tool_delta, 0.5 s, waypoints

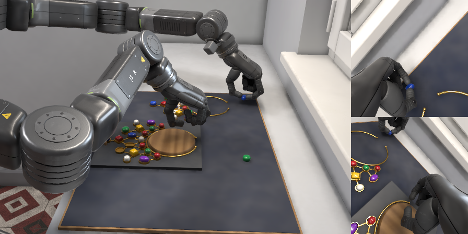R 31 450 765, 0 100 0, 98 0 19, 7, tips 18 31 106, 18 62 108, 7 43 73, -10 40 64, -22 39 57. L 195 468 954, 0 100 0, -96 0 29, 1, tips 17 -35 106, 18 -58 108, 6 -44 68, -10 -40 60, -21 -40 55. Base. Camera 491, 0 48 88, 100 -1 0

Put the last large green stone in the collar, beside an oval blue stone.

R417587515499500490499t500500500i500500500m499500501r500500502l500500502 L612578486500500555499t501494497i501506497m500500495r500499497l500499496 B500500500
